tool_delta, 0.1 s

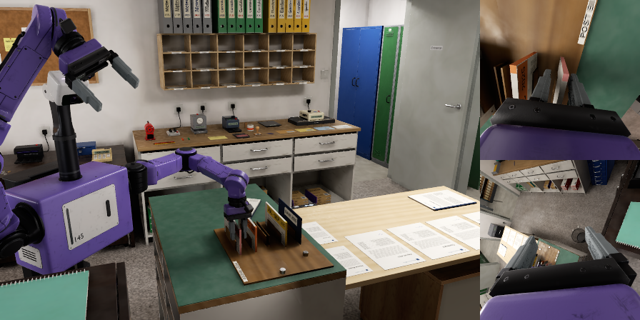R -272 106 846, 70 67 -24, -60 38 -70, 94. L -13 706 1313, 2 100 -9, -95 -1 -31, 36. Base. Camera 782, 0 30 96, 100 1 0

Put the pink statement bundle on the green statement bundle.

R500500500500500500500 L500500511500500500500 B500500500
